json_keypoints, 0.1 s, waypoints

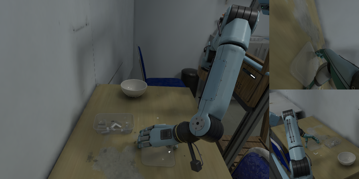R 591 447 9, 5 -56 -83, 100 3 4, 96, tips 14 -21 118, 21 113 120, 4 112 122, -12 112 119, -28 109 99. Camera 661 990 524, 3 -89 -45, -100 -5 2
{"arm": {"points": [584.9, 514.3, 108.0, 532.7, 445.7, 6.4, 648.5, 449.1, 10.7], "thumb": [13.9, -21.3, 117.9], "index": [20.8, 113.2, 119.9], "middle": [4.1, 111.9, 122.2], "ring": [-12.1, 111.8, 119.0], "little": [-28.5, 108.9, 99.1]}}

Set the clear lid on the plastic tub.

{"arm": {"points": [585.2, 514.4, 108.0, 533.3, 445.7, 6.3, 649.2, 449.2, 10.9], "thumb": [15.0, -21.4, 118.0], "index": [21.0, 110.9, 121.2], "middle": [4.1, 111.3, 122.2], "ring": [-12.1, 106.7, 121.0], "little": [-28.4, 104.7, 102.2]}}
